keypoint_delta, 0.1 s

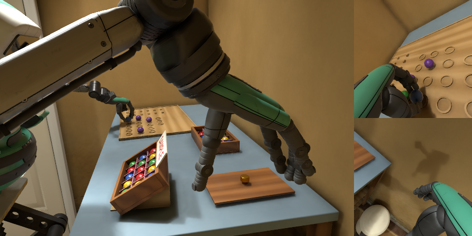R 77 161 286, 0 100 0, 97 0 23, 96, tips 15 -12 123, 21 106 124, 4 106 125, -13 107 122, -28 104 102. L -265 332 1205, 16 97 16, -66 23 -71, 22, tips 15 -29 124, 23 -65 125, 6 -66 125, -9 -40 62, -21 -40 56. Base. Camera 377, -1 28 96, 100 5 0

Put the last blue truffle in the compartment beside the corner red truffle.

R500500500i500500500r500500500 L507472496510496509492503488t500494498i500503499m500504499r499499497l500500499 B500500500
